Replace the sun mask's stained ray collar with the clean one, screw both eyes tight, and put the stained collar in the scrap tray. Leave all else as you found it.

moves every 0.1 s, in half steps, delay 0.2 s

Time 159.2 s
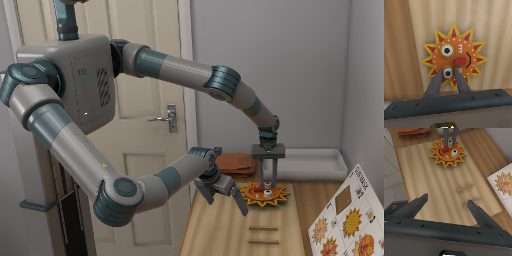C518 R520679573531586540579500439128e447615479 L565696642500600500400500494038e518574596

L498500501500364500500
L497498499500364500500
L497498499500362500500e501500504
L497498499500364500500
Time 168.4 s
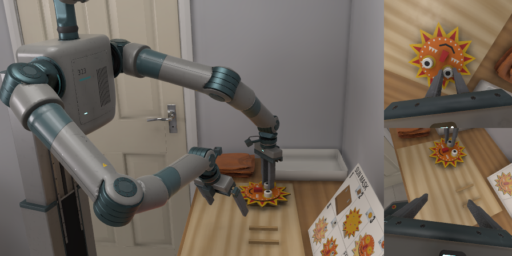C518 R520679573531586540579500439128e447614479 L566696642500600500466500594031e518575595

L496498500500638500500e498508501
L496498500500636500500
L496498500500636500500e497508499
L496498500500636500500
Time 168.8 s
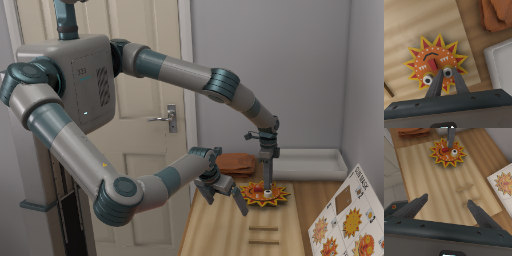C518 R520679573531586540579500438128e447614479 L566696642501600500547500588031e518576595

L496498500500636500500e498510501
L496498501500636500500
L496498501500636500500e495512498
L496498501502630499500
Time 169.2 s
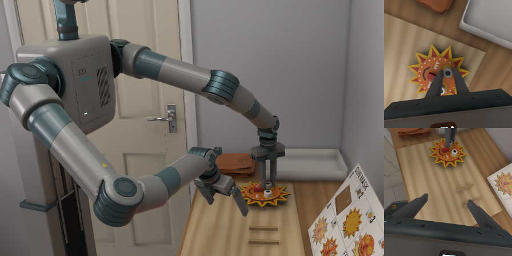C518 R520678573531586540579500438128e447614479 L566696642500600500597500525031e517577594

L496498501502590499500e497510499
L496498501500546500500
L498498501500514500500
hold
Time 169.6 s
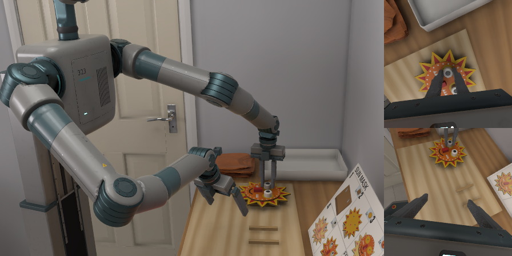C518 R520679573531586540579500438128e447614479 L565696642500600500591500458031e516579593

hold
L498498501500454500510
L498498501500408500507e505496507
L498498501500374500500
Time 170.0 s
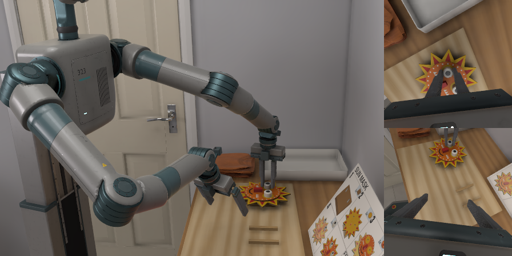C518 R520679573531586540579500439128e447614479 L565696642500600500590500456031e516579594

L498498501500368500500
L498498501500366500500e505496507
L497498499500366500500
L497496499500366500500e508492510
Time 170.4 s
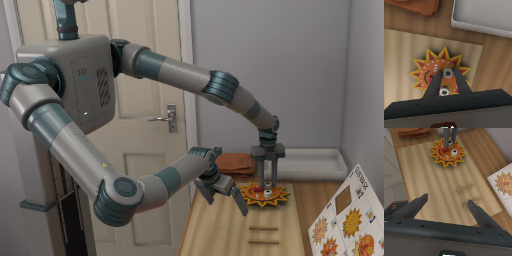C518 R520679573531586540579500439128e447614479 L565696642500600500596500526038e517578594

L496498500500366500500
L498498501500366500500
L498498501500366500500e505500509
L498496501500366500500
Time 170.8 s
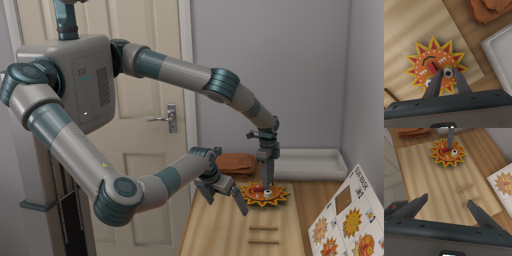C518 R520678573531586540579500439128e447614479 L565696642500600500546500589038e518576595

L498496501500366500500
L496498501500366500500e501500504
L497498499500366500500
L497498499500366500500e505496509
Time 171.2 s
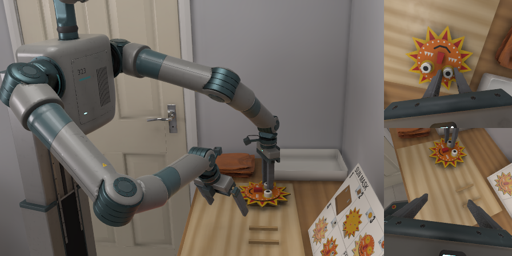C518 R520679573531586540579500439128e447614479 L565696642500600500467500594038e518575595

L497498499500374500500
L498498501499412498500
L498498501499462498484
L498498501500532500500
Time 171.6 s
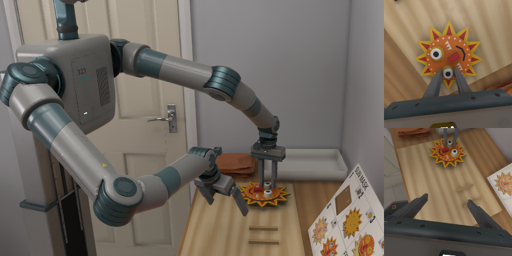C518 R520678573531586540579500438128e447614479 L565696642500600500410500543038e518574596

L498496501500588500500e501506502
L498496501500624500500
L497496499500634500500e501504502
L497496499500636500500
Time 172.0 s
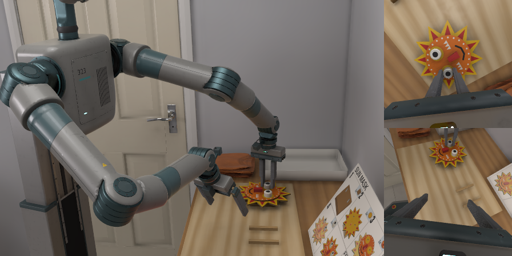C518 R520679573531586540579500439128e447614479 L565696642500600500421500561031e518575596

L497496499500636500500
L498498501500636500500e498510501
L497496499500636500500
L497496499500636500500e501506502
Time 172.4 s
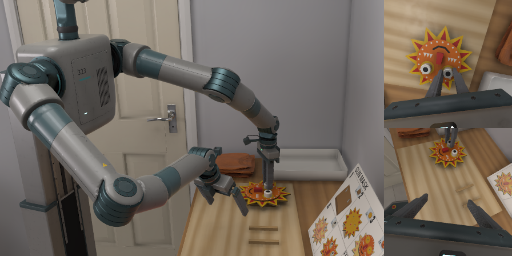C518 R520679573531586540579500439128e447614479 L565696642500600500492500600031e518576595

L497496499500634500500
L497496499500620500500
L497496499500604500500e498508501
L497496499500594500500
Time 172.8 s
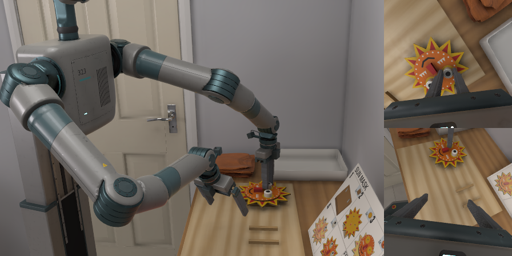C518 R520679573531586540579500439128e447615479 L565696642500600500567500574031e517576595

L497498499500590500500
L496498500500590500500
L496498500500584500500e501506502
L496498500500560500500
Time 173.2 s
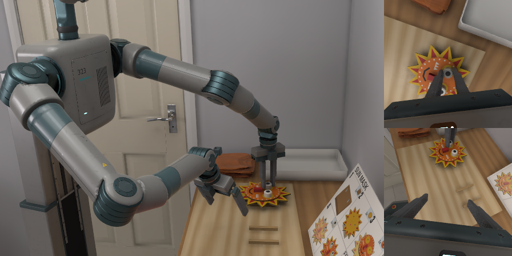C518 R520679573531586540579500438128e447614479 L566696642500600501597500526031e517577594

L496498500500532500500
hold
hold
hold
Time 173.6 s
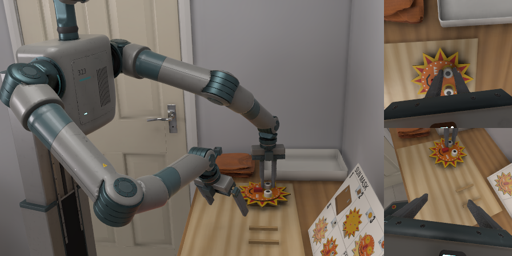C518 R520679573531586540579500439128e447615479 L566697642500600501600500494031e517578594

L496496500498502501510
L496496500498502501509
L498496501500500500500
hold
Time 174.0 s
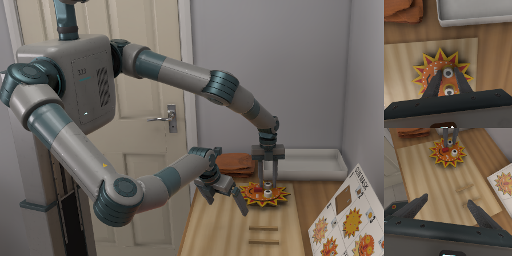C518 R520679573531586540579500439128e447614479 L565696642500600500600500493041e517578594

L498484501
L498458501
L495430508498488494540
L485410523497468486500
